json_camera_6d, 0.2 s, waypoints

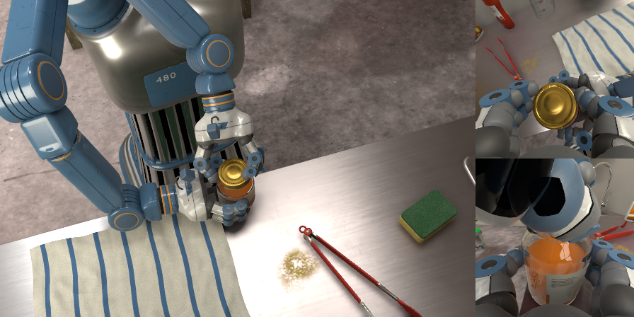R -7 58 1210, 98 -17 13, 21 84 -49, 67, tips 0 -44 115, 15 45 117, -16 46 117. L -12 21 1142, 18 96 20, -98 14 17, 50, tips 0 37 116, 15 -30 116, -14 -41 118. Camera 1126, -5 -49 -87
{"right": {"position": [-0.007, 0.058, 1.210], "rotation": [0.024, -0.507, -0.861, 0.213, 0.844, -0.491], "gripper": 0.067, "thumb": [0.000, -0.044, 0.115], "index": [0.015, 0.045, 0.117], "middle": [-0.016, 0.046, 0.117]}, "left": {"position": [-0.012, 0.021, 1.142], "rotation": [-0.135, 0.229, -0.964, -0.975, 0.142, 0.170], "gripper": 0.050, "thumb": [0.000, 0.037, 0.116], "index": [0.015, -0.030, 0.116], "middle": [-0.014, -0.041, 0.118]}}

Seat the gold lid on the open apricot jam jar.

{"right": {"position": [-0.007, 0.059, 1.210], "rotation": [0.024, -0.507, -0.862, 0.213, 0.845, -0.491], "gripper": 0.052, "thumb": [0.000, -0.034, 0.114], "index": [0.015, 0.037, 0.116], "middle": [-0.015, 0.037, 0.116]}, "left": {"position": [-0.011, 0.021, 1.143], "rotation": [-0.346, 0.181, -0.921, -0.937, -0.125, 0.327], "gripper": 0.035, "thumb": [0.000, 0.028, 0.114], "index": [0.015, -0.028, 0.116], "middle": [-0.014, -0.026, 0.115]}}
